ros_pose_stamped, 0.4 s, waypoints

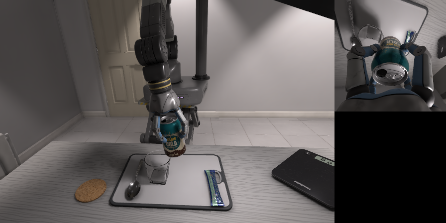R 417 139 182, -3 16 -99, 33 93 14, 58, tips 0 -37 123, 37 0 123, 0 34 123, -34 0 123. Camera 854 290 440, -87 -32 -38, -32 95 -6
pose: {position: {x: 0.4168, y: 0.1394, z: 0.1817}, orientation: {x: -0.168, y: -0.983, z: -0.075, w: 0.029}}
gripper: {position: 0.0581}
thumb: {thumb_x: 0.0000, thumb_y: -0.0372, thumb_z: 0.1227}
index: {index_x: 0.0368, index_y: 0.0000, index_z: 0.1228}
middle: {middle_x: 0.0000, middle_y: 0.0343, middle_z: 0.1228}
ring: {ring_x: -0.0345, ring_y: 0.0000, ring_z: 0.1228}

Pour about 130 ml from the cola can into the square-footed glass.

pose: {position: {x: 0.4180, y: 0.1374, z: 0.1814}, orientation: {x: -0.173, y: -0.980, z: -0.091, w: 0.036}}
gripper: {position: 0.0431}
thumb: {thumb_x: 0.0000, thumb_y: -0.0143, thumb_z: 0.1156}
index: {index_x: 0.0058, index_y: -0.0020, index_z: 0.1108}
middle: {middle_x: 0.0000, middle_y: 0.0043, middle_z: 0.1108}
ring: {ring_x: -0.0045, ring_y: 0.0000, ring_z: 0.1108}
